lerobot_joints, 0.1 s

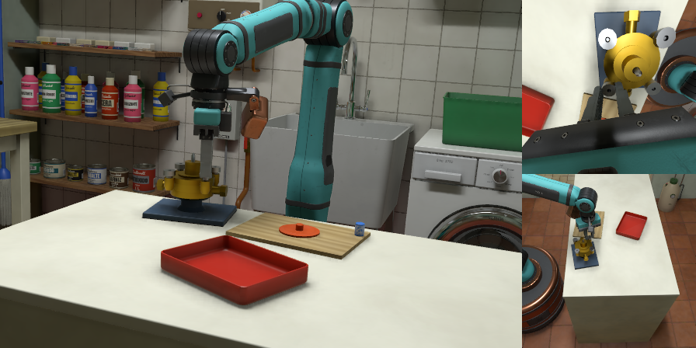R joints -4 -10 113 0 76 -120, 548 38 104, 0 0 -100, -82 -57 0, 22. Camera 1495 763 351, -83 -52 -21, -54 84 6
{"j1.pos": -4.3, "j2.pos": -9.9, "j3.pos": 113.4, "j4.pos": 0.2, "j5.pos": 76.2, "j6.pos": -120.5, "grip.pos": 20}

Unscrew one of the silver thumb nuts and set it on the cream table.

{"j1.pos": -4.3, "j2.pos": -9.8, "j3.pos": 113.1, "j4.pos": 0.1, "j5.pos": 76.8, "j6.pos": -153.4, "grip.pos": 0}
